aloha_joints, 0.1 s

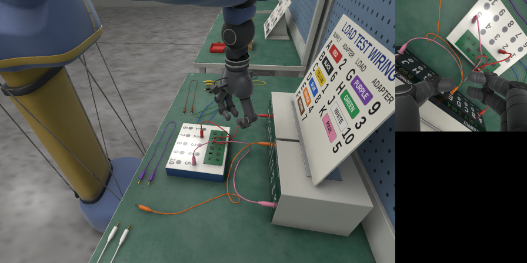R joints 93 55 -105 107 -75 -4 21, 724 -364 996, 4 2 -100, -51 86 -1, 20, tips 0 -22 158, 15 21 160, -15 21 160. Torso joints 843. Base. Camera 639 -906 1416, -5 76 -65, 100 2 -5
[1.619, 0.955, -1.838, 1.863, -1.304, -0.067, 0.368, 0.13, 0.000, -0.022, 0.158, 0.015, 0.021, 0.160, -0.015, 0.021, 0.160, 0.843, 0.000, 0.000, 0.000]

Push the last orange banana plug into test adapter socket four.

[1.634, 1.036, -1.864, 1.949, -1.310, -0.067, 0.024, 0.13, 0.000, -0.022, 0.158, 0.015, 0.021, 0.160, -0.015, 0.021, 0.160, 0.844, 0.000, 0.000, 0.000]
